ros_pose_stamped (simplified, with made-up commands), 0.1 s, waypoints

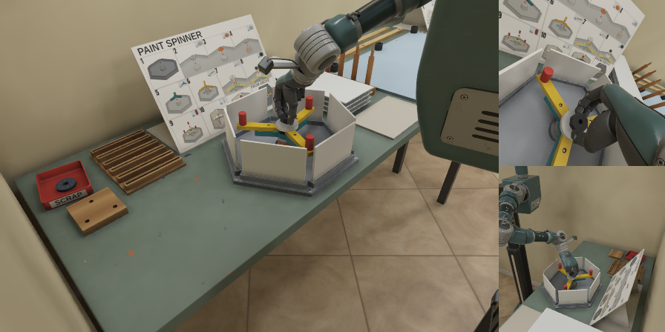R 446 -295 101, 0 3 -100, 78 -62 -2, 27, tips 14 25 124, 24 66 125, 7 67 125, -10 43 56, -22 42 51. Base. Camera 70 386 529, 47 -64 -60, -82 -56 -5
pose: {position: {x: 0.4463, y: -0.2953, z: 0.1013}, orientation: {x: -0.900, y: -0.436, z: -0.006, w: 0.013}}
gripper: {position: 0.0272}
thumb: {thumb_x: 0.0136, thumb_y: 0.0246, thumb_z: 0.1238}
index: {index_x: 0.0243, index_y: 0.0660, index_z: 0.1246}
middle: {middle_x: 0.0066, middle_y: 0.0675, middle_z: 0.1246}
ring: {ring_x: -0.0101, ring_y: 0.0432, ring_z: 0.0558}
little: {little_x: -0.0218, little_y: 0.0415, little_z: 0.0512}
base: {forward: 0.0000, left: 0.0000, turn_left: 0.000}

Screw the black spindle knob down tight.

pose: {position: {x: 0.4478, y: -0.2972, z: 0.1018}, orientation: {x: -0.955, y: -0.297, z: -0.002, w: 0.005}}
gripper: {position: 0.0129}
thumb: {thumb_x: 0.0157, thumb_y: 0.0488, thumb_z: 0.1160}
index: {index_x: 0.0223, index_y: 0.0553, index_z: 0.1213}
middle: {middle_x: 0.0054, middle_y: 0.0581, middle_z: 0.1214}
ring: {ring_x: -0.0102, ring_y: 0.0435, ring_z: 0.0555}
little: {little_x: -0.0212, little_y: 0.0408, little_z: 0.0516}
base: {forward: -0.0002, left: 0.0000, turn_left: -0.001}
